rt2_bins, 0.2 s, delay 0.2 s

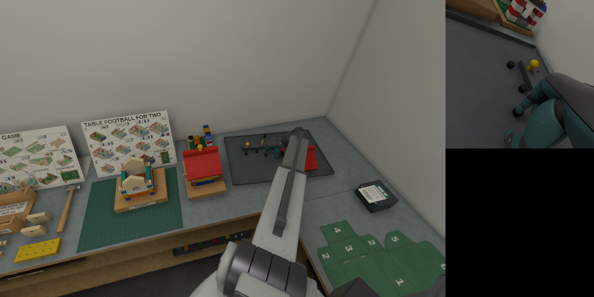R 505 -562 30, 1 0 -100, 95 31 1, 13, tips 15 24 122, 15 69 123, 6 36 87, -9 31 78, -18 32 70. Base. Head -36 46. Camera 18 122 912, 56 -40 -72, -58 -81 0

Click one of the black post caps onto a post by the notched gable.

0 132 126 128 128 128 128 217 128 128 128 128 128 128 128 128 128 128 128 128 128 128 128 128 128 128 128 128
